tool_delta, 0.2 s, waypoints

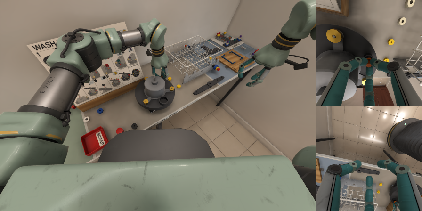R 412 344 360, 0 100 1, -96 0 -27, 45, tips 0 -30 147, 26 15 146, -26 15 146. L 21 440 483, 14 99 3, 30 -8 95, 8, tips 0 11 146, 11 -6 146, -11 -6 146. Base. Camera 554, 0 85 53, 100 0 0

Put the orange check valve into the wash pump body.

R500501500500501500499t500500500i500500500m500500500 L500501507502504500492t500490495i487507492m513507492 B500500500
